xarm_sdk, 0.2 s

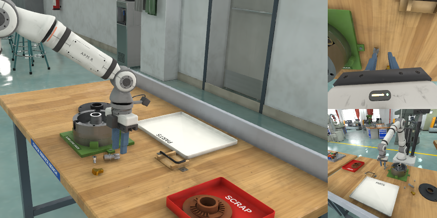R 537 -104 51, -7 -2 -100, 20 -98 0, 32. Camera 98 -1075 580, 49 80 -35, 86 -51 4
arm.set_servo_cartesian([537.0, -103.6, 50.9, 179.8, 4.0, 11.8])
arm.set_gripper_position(247)

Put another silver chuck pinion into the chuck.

arm.set_servo_cartesian([535.9, -112.6, 42.7, 179.8, 4.0, 3.8])
